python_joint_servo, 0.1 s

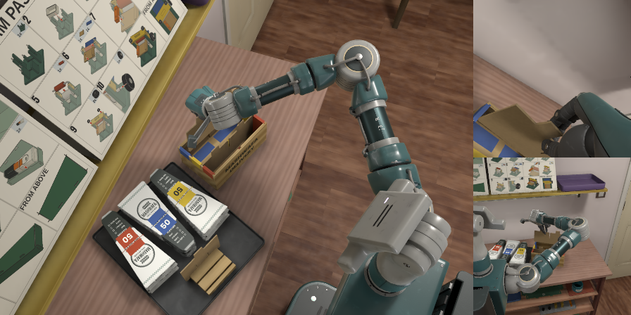R joints 113 49 -115 101 59 -75 65, 620 -253 235, 1 -27 -96, 97 -21 7, 0, tips 15 39 124, 23 52 126, 6 53 125, -10 43 56, -22 41 51. Torso joints 688. Base. Camera 175 280 1317, 25 -38 -89, -87 -49 -4
arm.servo_j([1.967, 0.850, -2.005, 1.757, 1.033, -1.301, 1.141])
arm.gripper.move(0.000)
arm.move_thumb(0.015, 0.039, 0.124)
arm.move_index(0.023, 0.052, 0.126)
arm.move_middle(0.006, 0.053, 0.125)
arm.move_ring(-0.010, 0.043, 0.056)
arm.move_little(-0.022, 0.041, 0.051)
torso.move(0.688)
base.move(0.000, 0.000, 0.000)

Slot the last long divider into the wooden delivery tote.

arm.servo_j([1.959, 0.849, -2.008, 1.756, 1.022, -1.300, 1.150])
arm.move_thumb(0.016, 0.051, 0.120)
arm.move_index(0.022, 0.044, 0.123)
arm.move_middle(0.005, 0.048, 0.123)
arm.move_ring(-0.010, 0.044, 0.055)
arm.move_little(-0.021, 0.041, 0.052)
